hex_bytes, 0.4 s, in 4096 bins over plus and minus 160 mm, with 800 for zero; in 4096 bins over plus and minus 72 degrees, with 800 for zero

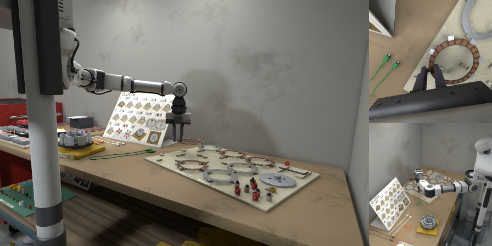R -22 227 1035, 0 100 0, 100 0 -1, 18. Base. Camera 299, 1 14 99, 100 -4 0

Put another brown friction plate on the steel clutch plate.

7A14995407FE803785E9F800800800
